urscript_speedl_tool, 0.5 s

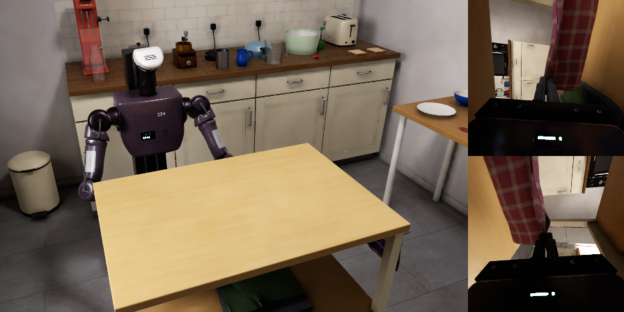R -282 1020 1074, 24 20 -95, 8 -98 -19, 3. L -96 1021 1136, 15 20 -97, -8 98 19, 3. Base. Camera 1597, 0 47 88, 100 0 0

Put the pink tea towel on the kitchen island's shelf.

speedl(in_tool([-0.007, 0.000, 0.033, 0.04, 0.00, -0.01]), a=5) # right
rq_move(251) # right
speedl(in_tool([0.006, 0.002, 0.031, -0.03, 0.01, 0.00]), a=5) # left
rq_move(255) # left
set_base([0.000, 0.000, 0.000])
